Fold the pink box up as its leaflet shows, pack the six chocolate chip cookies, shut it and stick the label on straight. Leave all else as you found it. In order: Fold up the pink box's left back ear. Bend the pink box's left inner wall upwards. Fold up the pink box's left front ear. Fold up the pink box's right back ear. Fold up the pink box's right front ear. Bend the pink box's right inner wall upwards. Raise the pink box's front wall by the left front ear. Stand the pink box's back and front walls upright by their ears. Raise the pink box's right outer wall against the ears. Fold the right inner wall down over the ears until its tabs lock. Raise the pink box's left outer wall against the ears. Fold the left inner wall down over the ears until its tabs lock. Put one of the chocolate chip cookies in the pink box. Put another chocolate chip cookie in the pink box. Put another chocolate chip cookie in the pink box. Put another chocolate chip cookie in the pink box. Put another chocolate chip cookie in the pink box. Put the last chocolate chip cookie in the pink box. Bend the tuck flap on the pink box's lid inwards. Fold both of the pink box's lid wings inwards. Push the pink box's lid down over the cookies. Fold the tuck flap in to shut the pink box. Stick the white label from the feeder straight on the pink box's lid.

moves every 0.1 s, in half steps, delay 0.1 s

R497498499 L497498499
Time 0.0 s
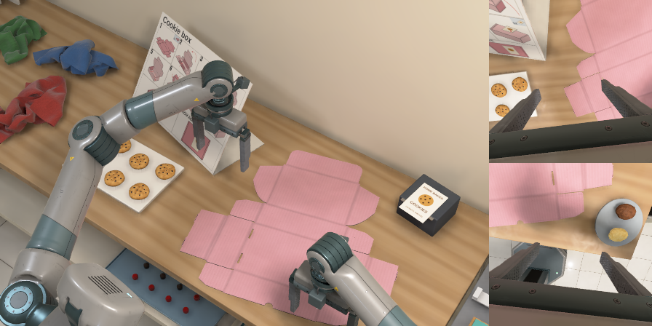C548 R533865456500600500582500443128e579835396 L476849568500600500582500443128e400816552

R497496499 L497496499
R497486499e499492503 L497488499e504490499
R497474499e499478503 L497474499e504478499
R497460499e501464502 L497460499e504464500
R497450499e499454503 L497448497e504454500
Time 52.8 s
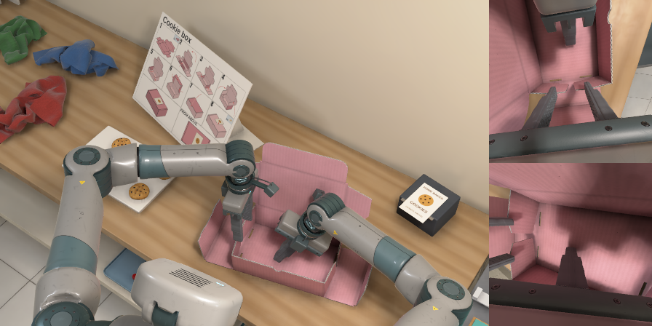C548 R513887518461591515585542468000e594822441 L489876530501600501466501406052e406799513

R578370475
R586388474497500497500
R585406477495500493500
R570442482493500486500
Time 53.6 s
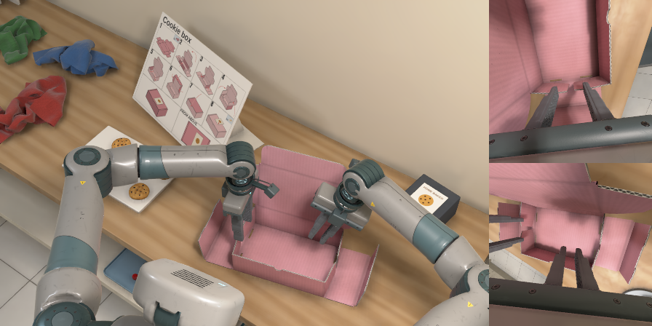C548 R535860511473596510589529466043e604803437 L489876530501600502466502406052e405799513

R541504489489498470540
R561528481492500478537
R583552471495500487540
R592564466498500494523
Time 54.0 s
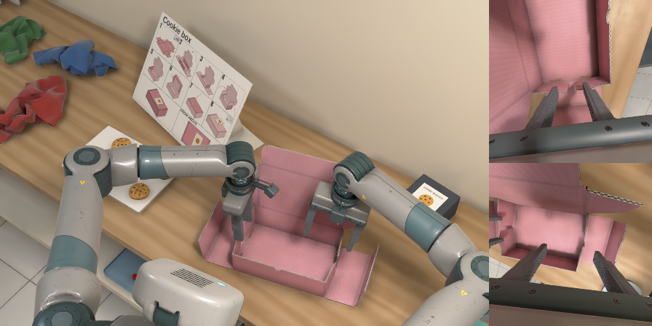C548 R544862509489599505593512465120e604801437 L489876530501600501466502406052e406799513

R581556470
R549536482
R522516492
hold
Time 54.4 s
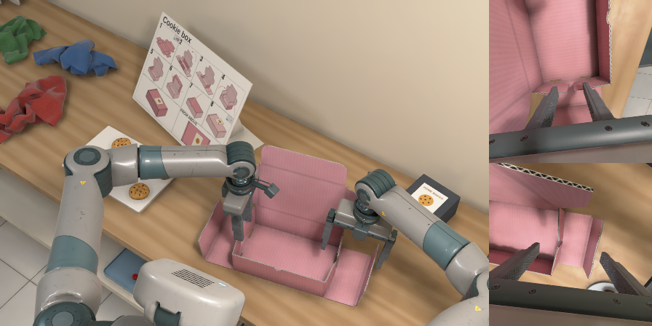C548 R556871504490599504593511465128e610804430 L489876530501600502466502406052e405799513

L497526497
hold
hold
R489544504
R479586508501500502500
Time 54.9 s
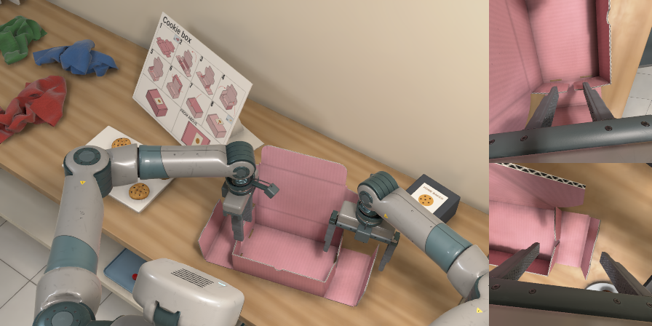C548 R557871504490599504593511465128e610805430 L489876530501600502466502406052e405799513

R474612510
R474600510 L497526497496500501495
R481570507501502502500
R485546506 L497526497496500501493
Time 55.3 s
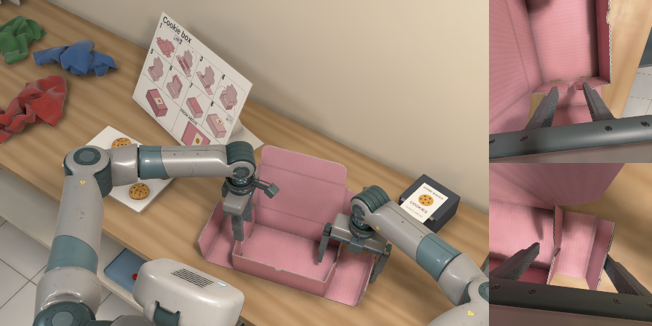C548 R552888505489599504593512465128e606815432 L489877530501600501466501406046e406800513

R485522506
R481508507
R477506507
R478502508
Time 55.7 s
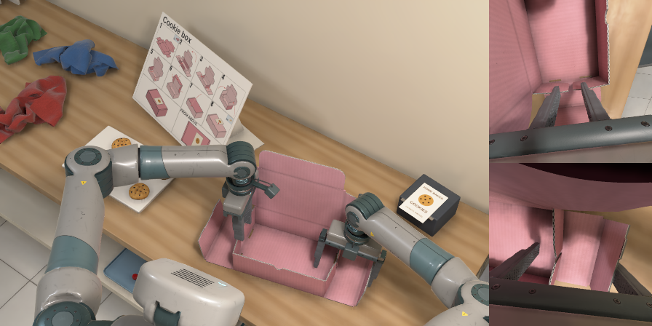C548 R551892506490599504593510464128e604816434 L489877530500600501466501406044e406800513

R483492506
R483478506
R481458505503498507500
R475444507504498509500
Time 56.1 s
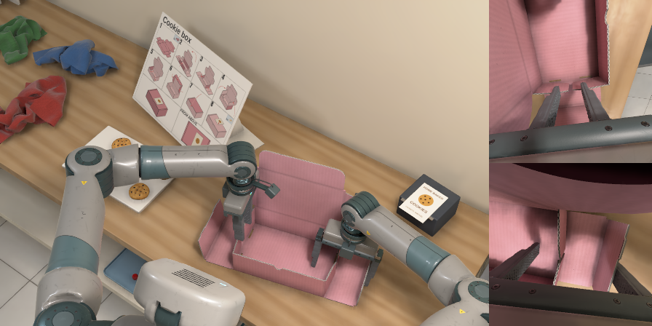C548 R550891506490599504593510464128e604814434 L489877530500600500466501406044e406800513

R464436511507498512500
R455434517511500517500e509480496
R442438522522502524500e517492483
R438442523531504531500e526506467
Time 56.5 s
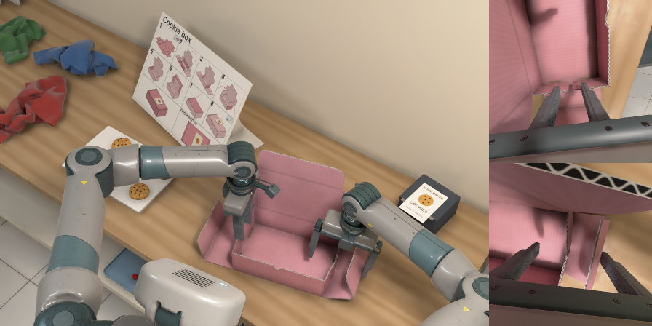C548 R546880508485599507592516465128e605810434 L489877530500600500466500406044e406800513

R441448520540506543500
R449450517543508552500
R461458510543510559500
R472468504541510557500 L497518499500500500494
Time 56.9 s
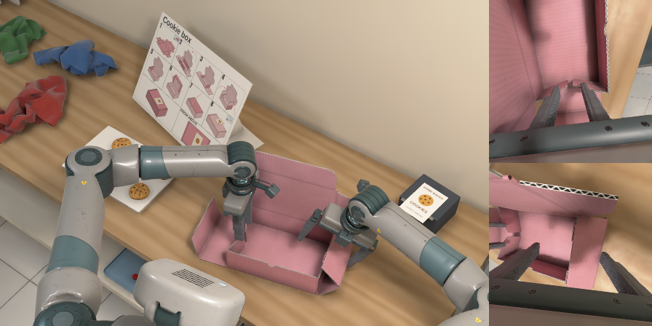C548 R538870511466590528584543468128e613815422 L489877530500600500466500406045e406800513

R487490494534510545500 L497518499
R501514485525508531481
R506526483517508522500
R504530482512506515461
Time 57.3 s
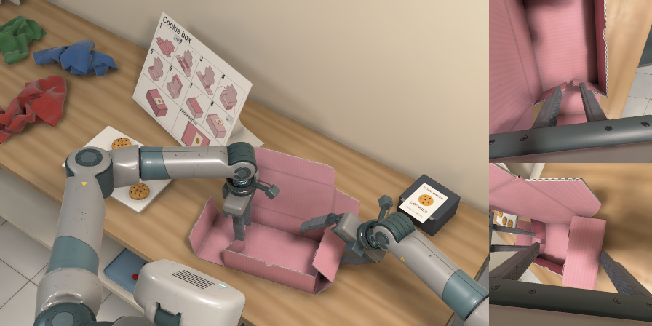C548 R539867510451574547572564474109e619821407 L489877530500600500465500406039e406800513

R496528484507506512500
R496522489507506506490
R496524489503506503500
R496524491503506497490
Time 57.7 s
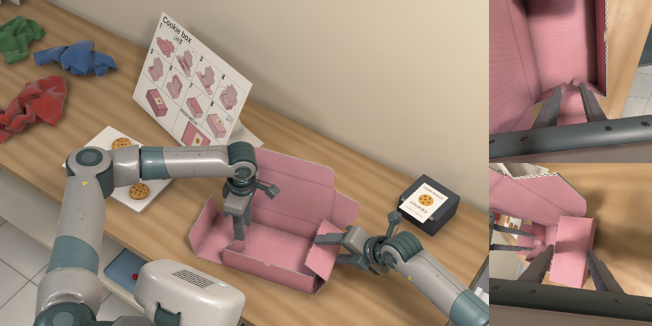C548 R541869508451569553569568475069e621824401 L489877530500600500465500406039e406800513

R494530489498506484500
R492534490494506466490
R488540490487506447500
R486544492484506434494
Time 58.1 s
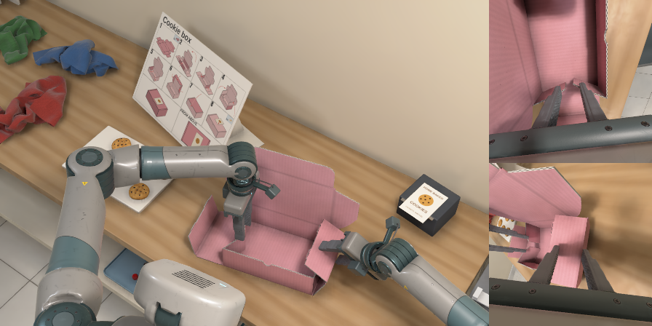C548 R543871507463574556576559473048e619823405 L489877530500600500465500406039e406800513

R486550492481506426500
R486554490482504428496
R488562490483504438500
R487570488487502454491
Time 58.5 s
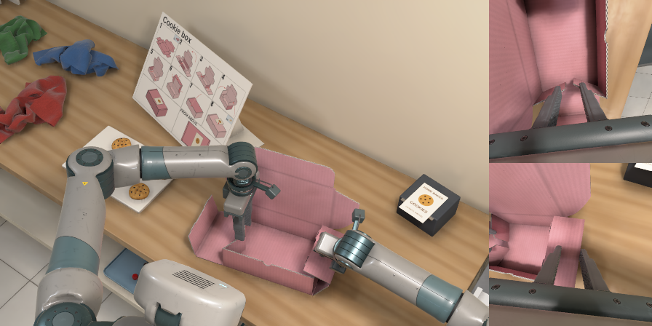C548 R544875506503586551592517465039e609821425 L489877530500600500465500406039e406800513

R489574489489500472500
R499584485489498487492
R502504506498500501500 L502504506
R502504506499500503508
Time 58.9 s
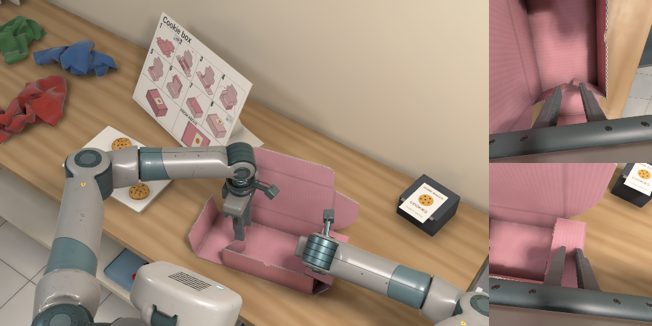C548 R542874507518583553593503464021e605821430 L489877530501600500466501406038e407800513

hold
hold
hold
R497512499
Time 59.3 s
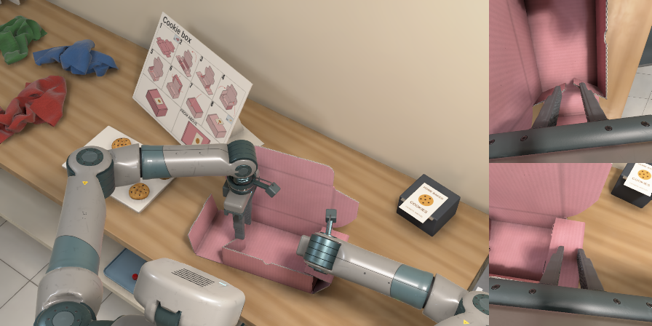C548 R543874508516583554593505464028e605821430 L489877530500600500466499406039e406800513

R497516499 L499504498
R497520499 L497496499
L494490500
R499520498 L485484506500502500500
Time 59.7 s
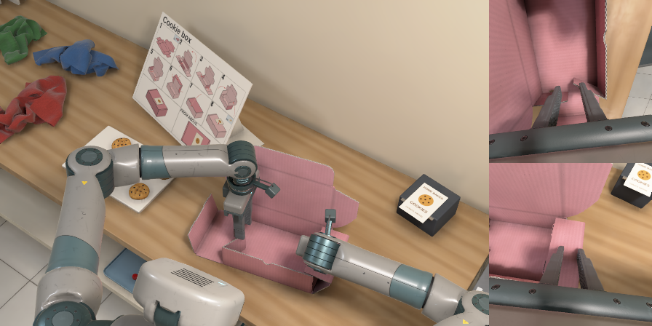C548 R543874508516583554593505464028e605821430 L489877530500600500465500406039e406800513

L479482512500502500505
L470486518500504500500
L465492522502506499509
L472496517
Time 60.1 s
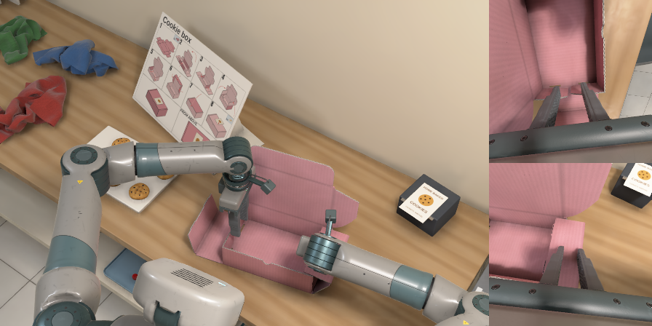C548 R543874508516583554593505464029e605821429 L485874532500600500464500407053e402798513

hold
L496500501
hold
hold
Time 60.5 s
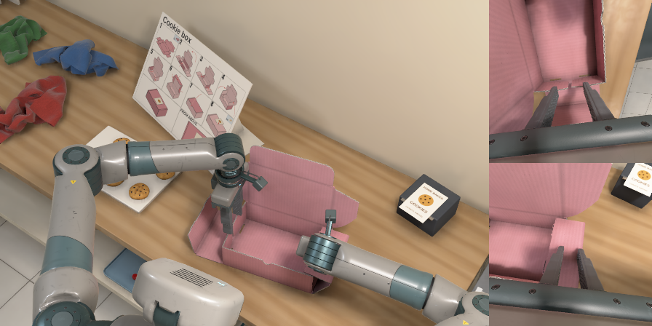C548 R543874508516582554593505464029e605821429 L482874534501600501462501407053e400798512

hold
L498512501
L496524501
L496534501
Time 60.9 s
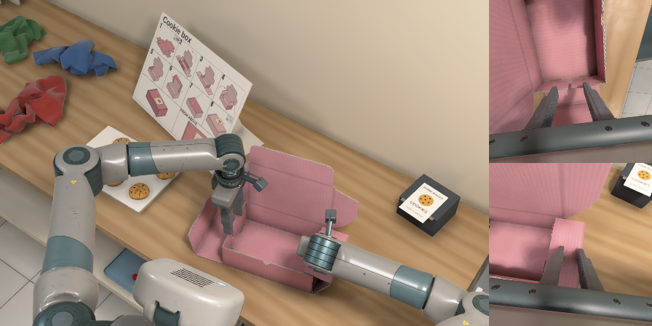C548 R543874508516582554593506464029e606821429 L482876534500600501462501407053e400799512

L498536501
R499514498 L497536499
R499506498493500498500 L497544499
R499498498488500502500 L497544499
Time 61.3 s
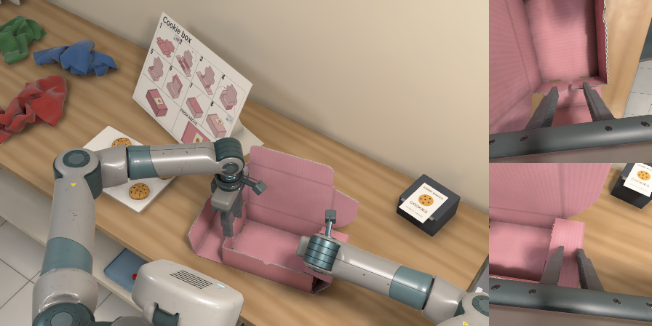C548 R543874508516582554593505464029e605821429 L482877534501600502462502407052e400800512

R500488500481498505532
R503486503472498511500
R507484506463498516540
R508490505458498518534
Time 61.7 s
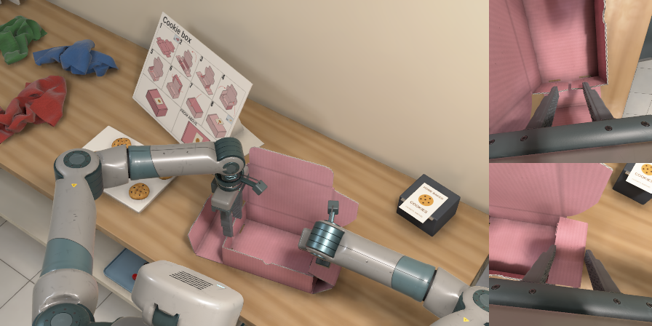C548 R543872508512590542593505464074e605816432 L482877534501600501462501407051e400801512

R508492505456498521540
R510502505460498524533
R511512502464496529500
R513526500470496533500
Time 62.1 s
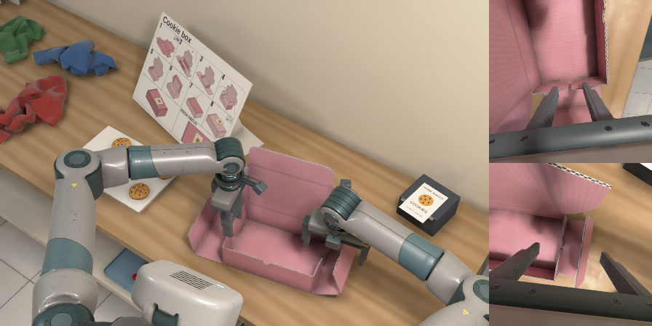C548 R545872508498598518593508464128e604813434 L482877534501600501462501407051e401801512

R512532498475496535500
R510526498485498527500
hold
R503506501
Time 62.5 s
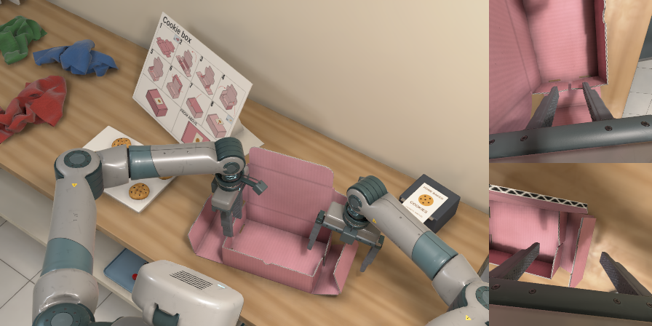C548 R547876507481598507591520464128e605816432 L482877534500600501462501407051e401800512

hold
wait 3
R500502504
hold
hold
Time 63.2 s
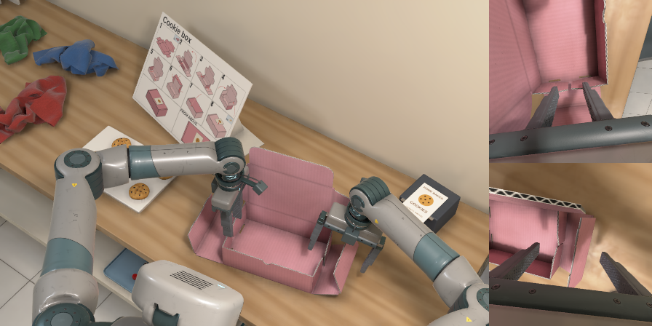C548 R547876508481598507591520464128e605816432 L482877534500600501462501407051e401800512

hold
R488522507499500503500
R474542512500500506500
R464552513
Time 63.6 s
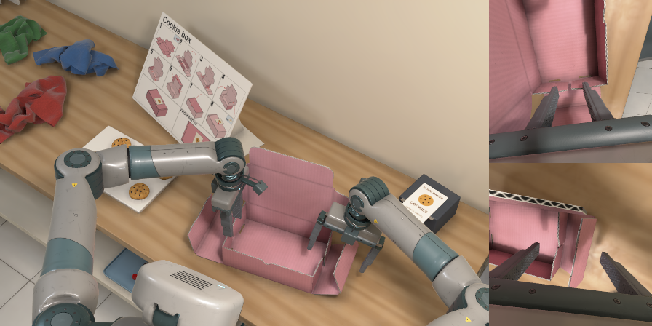C548 R545879508480598507591521464128e604818433 L482877534500600501462501407051e401800512

R467542514501500504500
R467522514
R469504514503500501500
R467482514504500500500
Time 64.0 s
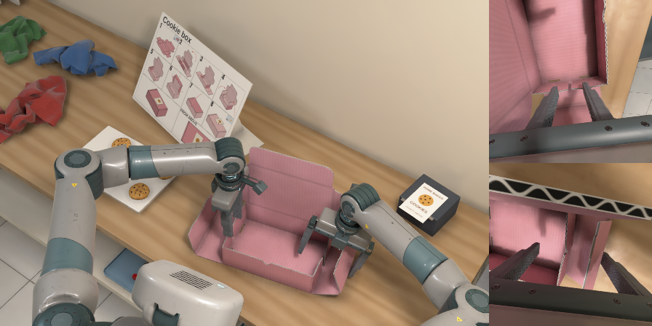C548 R540884510479597508590523464128e601821435 L482877534500600501462501407051e401800512

R463466516510502503500
R459456517515504507500
R462452518521504511500
R466452517528506524500
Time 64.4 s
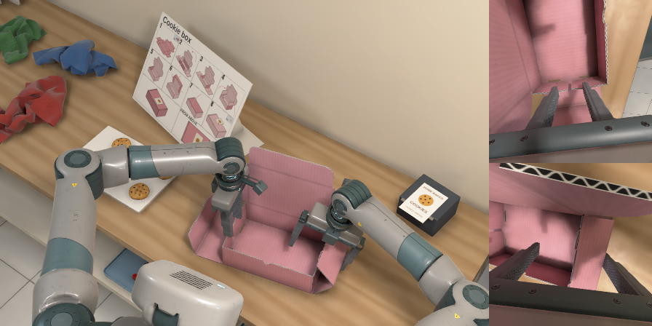C548 R533877513476596516589528464128e601820435 L482877534500600501462501407051e401800512

R473454512531506531500
R484468508522506526500
R493484505512502515500
R495496504
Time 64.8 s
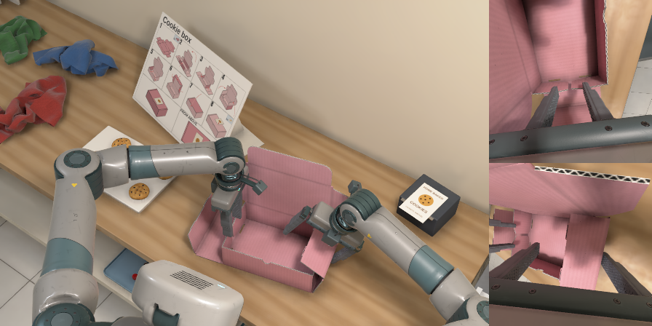C548 R530871514464588530583545467128e605823428 L482877534500600501462501407051e400800512

R497500503
hold
hold
R495492504509504514500
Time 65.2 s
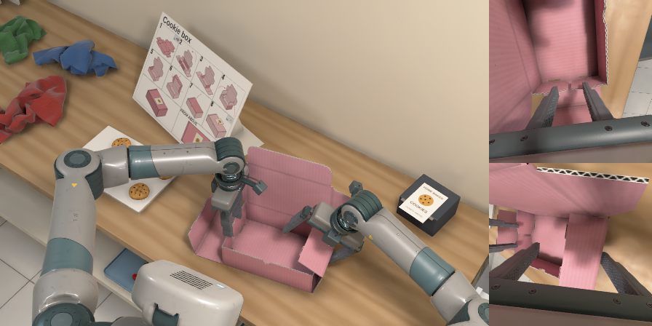C548 R530871514463588530583546467128e606823428 L482877534500600501462501407051e401800512

R493484505518506525500
R496482501523508532500
R503488497521506528500
R511502489519508523500
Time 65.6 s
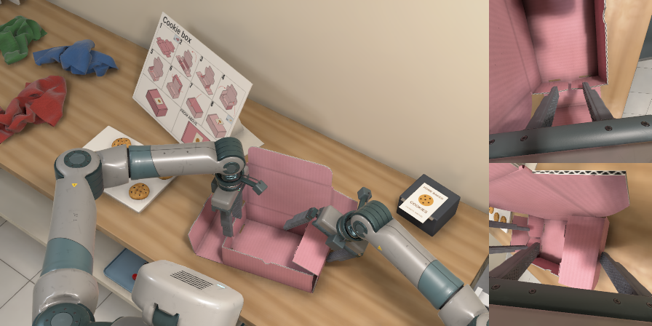C548 R529868514452578541574561470128e610828419 L482877534500600501462501407051e401800512

R517512483516508515476
R517518483514508510500
R515516488510506505462
R510514492507506502500
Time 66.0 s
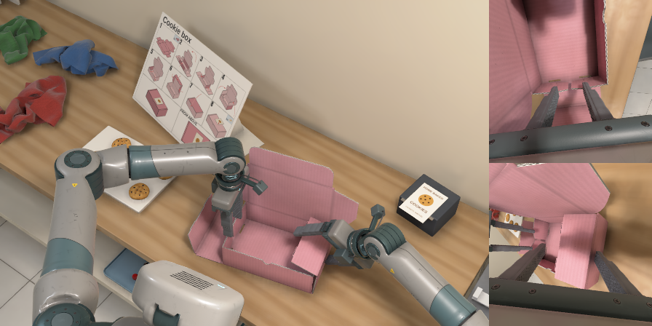C548 R533870511449570550568568473078e613833408 L482877534500600501462501407051e401801512

R507512495506506498490
R507514495504508494500
R506516498502508489490
R503518497498508473500
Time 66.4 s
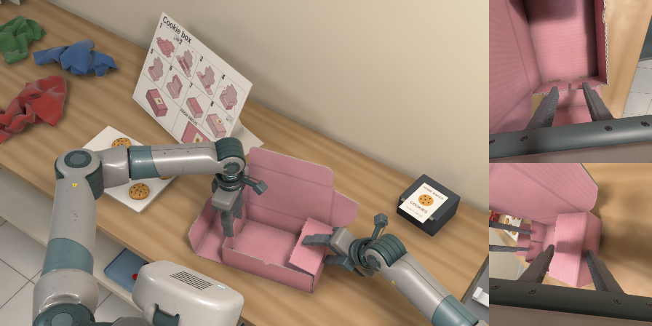C548 R534872510454570554569567472058e614834405 L482877534500600501462501407051e401801512

R501522497493508458489
R500524500488506440500
R498528501485506431494
R500530500485506426500
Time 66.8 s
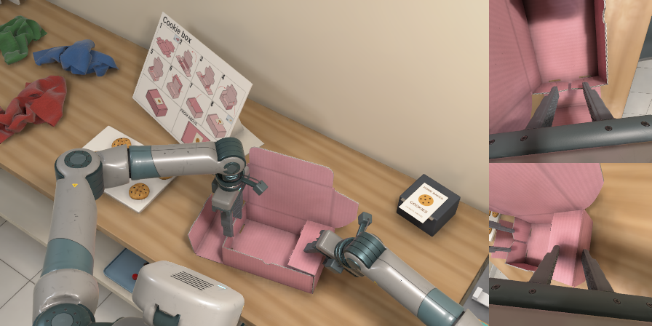C548 R535876509479583552584542467042e609832417 L482877534500600501462501407051e401801512

R504534499485506426496
R509540495489504436500
R513544495491504448492
R513538495494502468500
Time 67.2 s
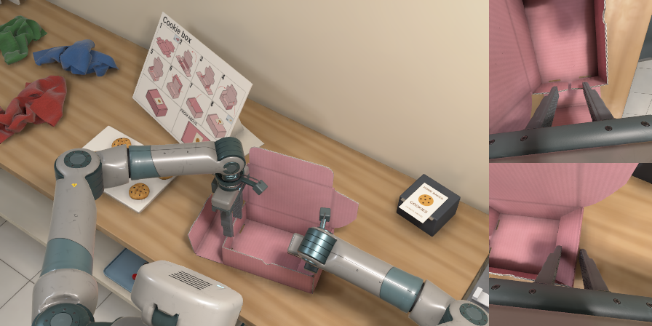C548 R535881509511588547593508463030e600830431 L482877534501600501462501407051e401801512

R512528498497502486490
R511520496
R511518496497500499490
R510516498497500499490
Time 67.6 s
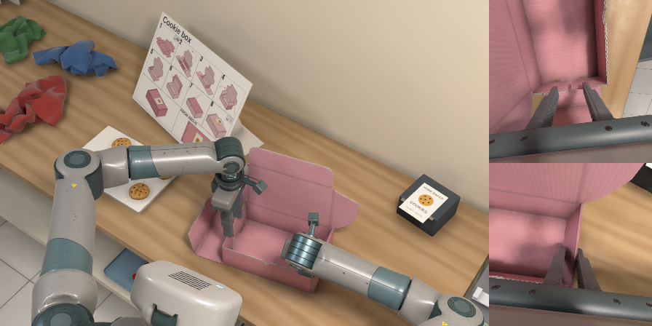C548 R536884508519587546592500462019e596831435 L482877534501600501462501407051e401801512

R506512500496500500491
hold
hold
hold
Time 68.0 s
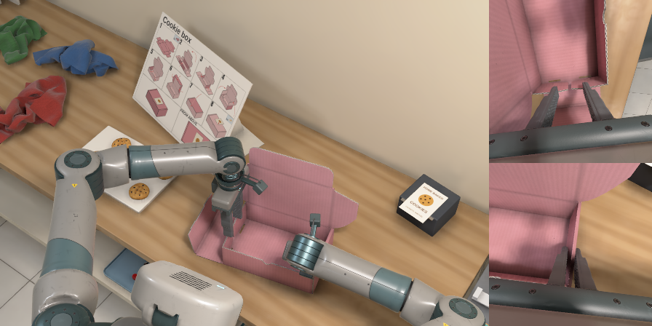C548 R537885508519587546592500462013e596831434 L482877534501600501462501407051e401801512

hold
R503510501497498499490
hold
R501508502497500497496
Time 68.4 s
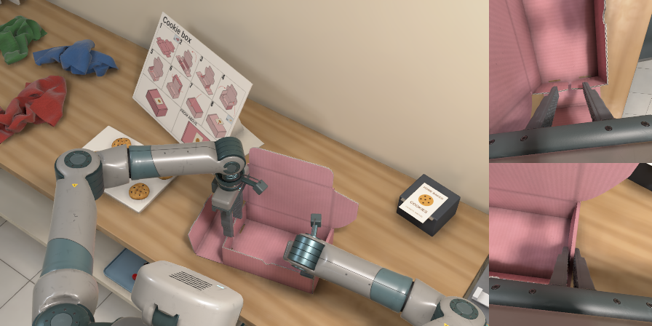C548 R537885508519587546593500462010e597831434 L482877534500600501462501407051e401801512

hold
hold
hold
hold
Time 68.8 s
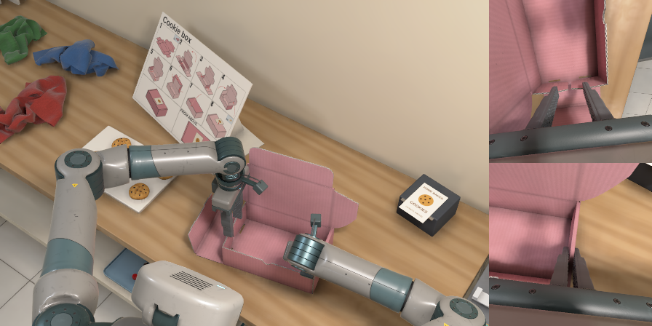C548 R537885508519587545592500462009e597831434 L482877534500600501462501407051e401801512

hold
hold
hold
hold
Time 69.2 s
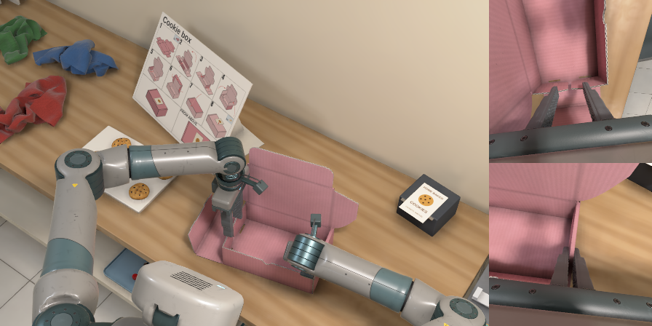C548 R537885508519587545592499462008e597831434 L482877534500600501462501407051e401801512

hold
hold
hold
hold
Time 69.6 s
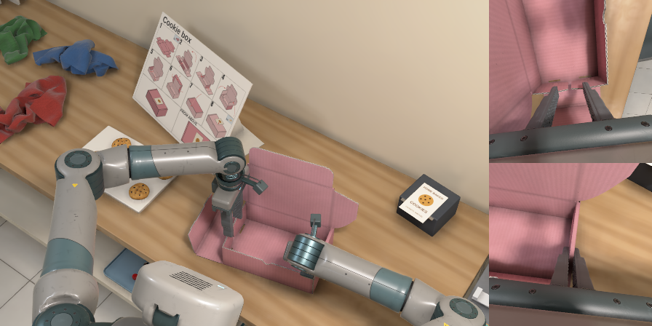C548 R537885508519587545592499462008e596831434 L482877534500600501462501407051e401801512

L494502496e494492500
L497466493499496498500
L518442485499480496500
L547432478496458491490
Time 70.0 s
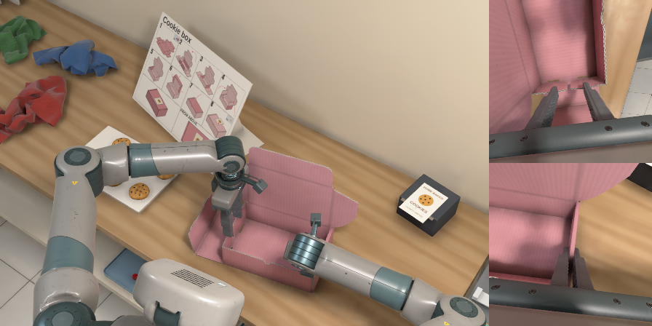C548 R537885508519587545592499462008e597831434 L483873534501600500465500406053e400798512

L586450468495432487500
L615476465492410484475
L632492465491396482500e582518501
L637498466489392481478e583516499
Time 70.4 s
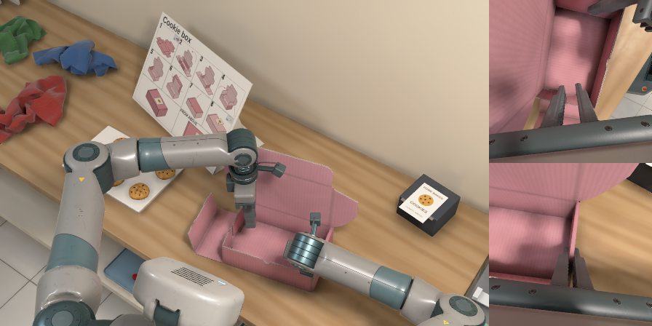C548 R537885508519587545592499462008e596831434 L500867528510599499512497401022e410798513

L635500467484392480500
L635504467479394478500
L636508468474394478500
L631512468473398478500
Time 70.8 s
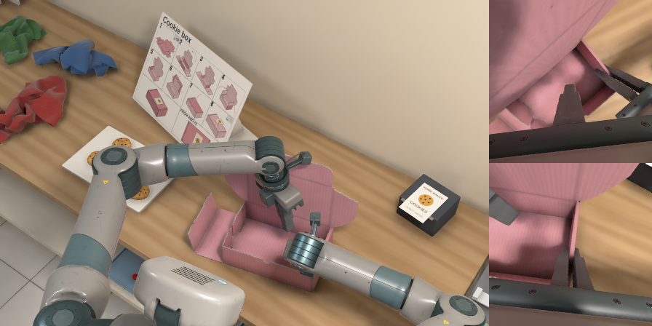C548 R537885508519587545592499462008e596830434 L524868523522597498568483429000e424802512

L612524473478420482500
L585536477486446486500e556540483
R498512494 L548542486e532530488
R498518494 L521538492499490496500
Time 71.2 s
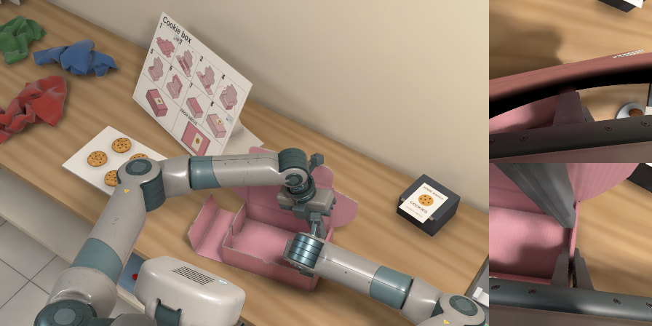C548 R537885508519587545592499462008e596830434 L541873519531595498588470462000e435808509

R498524494 L504532499
R499532496 L498534501
R499538496 L498544501500500500500
R499544496 L498554501
